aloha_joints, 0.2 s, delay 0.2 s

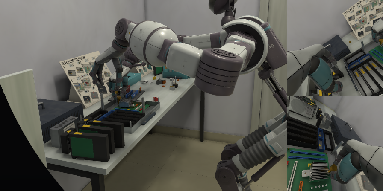R joints 115 26 -88 103 67 -52 21, 720 146 853, 5 3 -100, 50 86 6, 10, tips 20 37 153, 24 79 155, 9 55 87. L joints 144 93 -96 127 77 -71 35, 591 459 1016, 1 0 -100, -100 1 -1, 63, tips 22 -17 153, 30 -99 154, 6 -100 154. Torso joints 337. Base. Camera -33 1528 1325, 38 -88 -29, -92 -39 -4
[2.509, 1.632, -1.678, 2.208, 1.341, -1.237, 0.607, 0.53, 0.022, -0.017, 0.153, 0.030, -0.099, 0.154, 0.006, -0.100, 0.154, 2.004, 0.462, -1.539, 1.794, 1.170, -0.906, 0.368, 0.08, 0.020, 0.037, 0.153, 0.024, 0.079, 0.155, 0.009, 0.055, 0.087, 0.337, 0.000, 0.000, 0.000]

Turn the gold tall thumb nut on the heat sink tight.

[2.509, 1.632, -1.678, 2.208, 1.340, -1.237, 0.607, 0.53, 0.021, -0.017, 0.153, 0.031, -0.099, 0.154, 0.006, -0.100, 0.154, 2.004, 0.462, -1.539, 1.795, 1.169, -0.906, 0.370, 0.07, 0.005, 0.039, 0.153, 0.038, 0.076, 0.155, 0.009, 0.055, 0.086, 0.337, 0.000, 0.000, 0.000]
